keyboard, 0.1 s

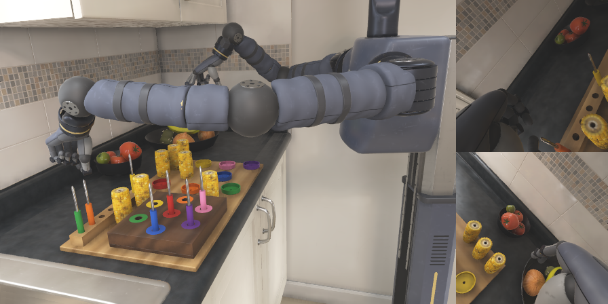R -89 191 1266, 0 100 0, -100 0 8, 96, tips 15 -12 123, 23 106 124, 6 106 125, -10 40 66, -21 39 60. L -344 274 758, -6 99 8, 67 10 -74, 7, tips 17 -32 106, 18 -63 108, 6 -43 74, -10 -40 66, -21 -39 60. Base. Camera 437, -2 31 95, 100 6 0

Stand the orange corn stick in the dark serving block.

-
